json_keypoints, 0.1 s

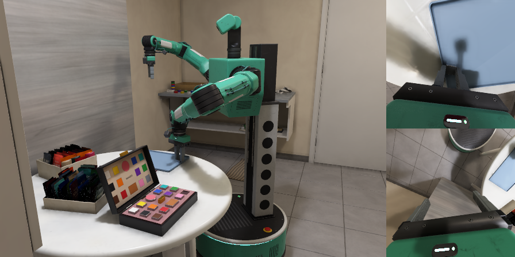R 467 -339 1107, 0 0 -100, 0 100 0, 110. L 401 184 744, 1 0 -100, 52 -86 1, 25. Base. Camera 666 1563 1258, -23 -94 -25, -97 24 -1
{"right": {"points": [467.6, -339.3, 1226.8, 467.4, -404.1, 1106.7, 467.4, -274.1, 1106.9]}, "left": {"points": [400.2, 184.3, 864.3, 412.7, 164.6, 744.5, 389.3, 203.4, 744.2]}, "base": [0.0, 0.0, 0.000]}

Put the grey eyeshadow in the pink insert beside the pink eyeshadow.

{"right": {"points": [467.6, -339.3, 1226.8, 467.5, -404.1, 1106.7, 467.5, -274.1, 1106.9]}, "left": {"points": [400.1, 184.0, 864.4, 411.2, 166.4, 744.5, 390.4, 200.9, 744.2]}}
